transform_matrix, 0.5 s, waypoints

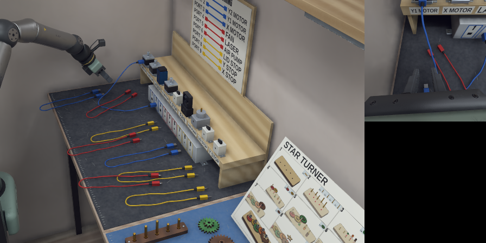R 515 -521 86, 12 -60 -79, -98 -20 0, 26. Camera -1267 -195 1025, 79 -30 -54, -33 -94 4
matrix: 0.160 -0.980 0.121 0.515 -0.776 -0.200 -0.599 -0.521 0.611 0.002 -0.792 0.086; gripper: 0.026

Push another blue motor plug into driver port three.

matrix: 0.203 -0.969 0.139 0.507 -0.798 -0.246 -0.550 -0.469 0.568 0.000 -0.823 0.045
